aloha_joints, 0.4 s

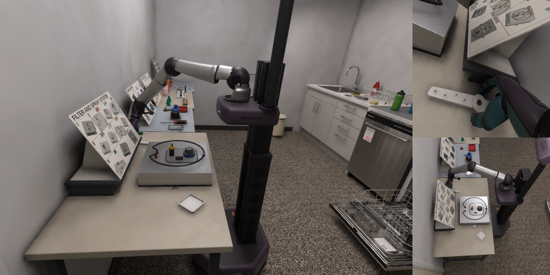R joints 22 85 -11 49 -121 -60 57, 636 -164 20, 0 0 -100, 46 89 0, 52, tips 15 14 124, 24 81 126, 6 80 125, -10 40 66, -22 40 59. Torso joints 883. Base. Camera 334 1086 589, -11 -91 -40, -99 9 6
[0.383, 1.487, -0.196, 0.858, -2.109, -1.051, 0.987, 0.54, 0.015, 0.014, 0.124, 0.024, 0.081, 0.126, 0.006, 0.080, 0.125, -0.010, 0.040, 0.066, -0.022, 0.040, 0.059, 0.883, 0.000, 0.000, 0.000]

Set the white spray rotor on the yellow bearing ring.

[0.384, 1.500, -0.195, 0.848, -2.106, -1.047, 0.983, 0.52, 0.015, 0.016, 0.124, 0.024, 0.078, 0.126, 0.006, 0.078, 0.125, -0.010, 0.040, 0.067, -0.021, 0.040, 0.059, 0.883, 0.000, 0.000, 0.000]
